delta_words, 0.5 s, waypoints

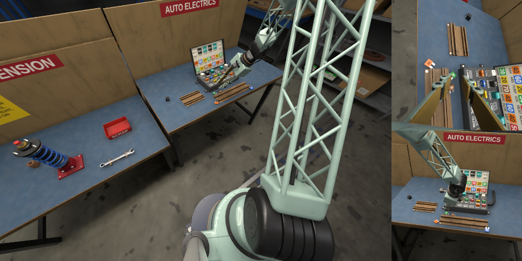R 197 623 872, -47 85 24, -30 -41 86, 36. Base. Camera 1585, 0 82 57, 100 0 0

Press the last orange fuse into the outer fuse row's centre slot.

R left 16 down 18 near 61 tipaway 4 ccw 30 tipright 26 B500500500
